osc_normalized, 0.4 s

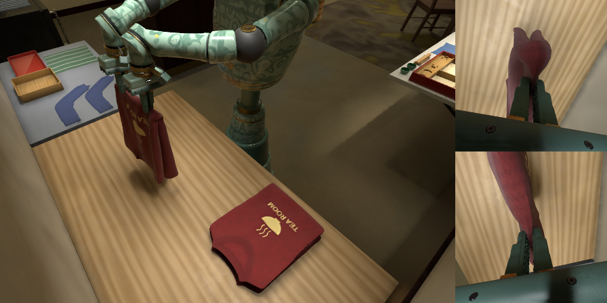R 574 -50 421, 12 1 -99, 99 5 12, 7. L 561 96 418, 11 0 -99, 99 6 11, 7. Base. Camera 810 786 949, -44 -52 -73, -77 64 0

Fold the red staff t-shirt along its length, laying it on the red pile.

[0.022, -0.016, 0.001, 0.012, -0.020, -0.084, 0.89, 0.075, -0.014, 0.001, 0.017, -0.025, -0.084, 0.88, 0.000, 0.000, 0.000]
